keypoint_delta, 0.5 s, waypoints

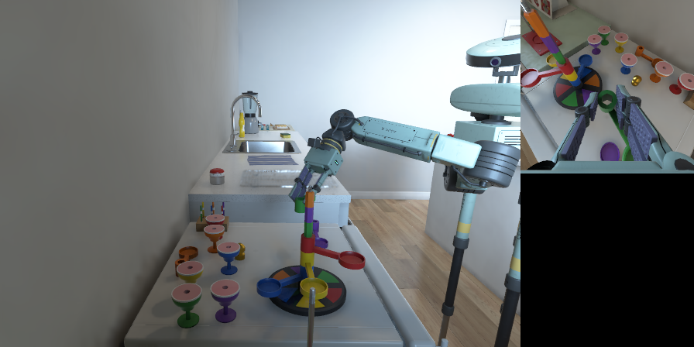R 112 269 804, -51 71 -48, -69 0 73, 28. Base. Camera 1292, 0 25 97, 100 0 0

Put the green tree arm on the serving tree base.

R523395334427499587481499592 B500500500
